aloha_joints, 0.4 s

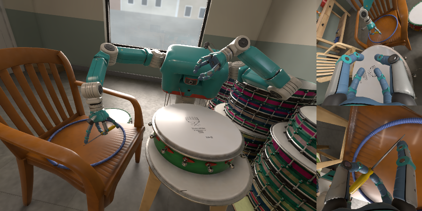R joints 100 76 -97 74 -63 57 -45, 623 -415 496, 12 22 -97, -55 -80 -24, 10, tips 0 -12 111, 80 0 120, 0 11 111, -80 0 120. L joints 102 46 -38 122 -106 74 -55, 481 -21 815, 39 -72 -58, -88 -47 -1, 37, tips 0 25 123, 25 0 123, 0 -25 123, -26 0 123. Torso joints 64. Camera 1123 -128 959, -88 -7 -46, -14 98 11
[1.781, 0.811, -0.664, 2.131, -1.848, 1.288, -0.957, 0.29, 0.000, 0.025, 0.123, 0.025, 0.000, 0.123, 0.000, -0.025, 0.123, -0.026, 0.000, 0.123, 1.739, 1.331, -1.694, 1.292, -1.100, 0.998, -0.785, 0.08, 0.000, -0.012, 0.111, 0.080, 0.000, 0.120, 0.000, 0.011, 0.111, -0.080, 0.000, 0.120, 0.064]

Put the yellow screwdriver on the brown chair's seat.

[1.866, 0.816, -0.636, 2.168, -1.842, 1.339, -0.913, 0.30, 0.000, 0.025, 0.124, 0.026, 0.000, 0.123, 0.000, -0.025, 0.124, -0.025, 0.000, 0.123, 1.711, 1.413, -1.519, 1.387, -1.214, 1.050, -0.710, 0.00, 0.000, -0.007, 0.107, 0.078, 0.000, 0.121, 0.000, 0.002, 0.105, -0.075, 0.000, 0.122, 0.022]
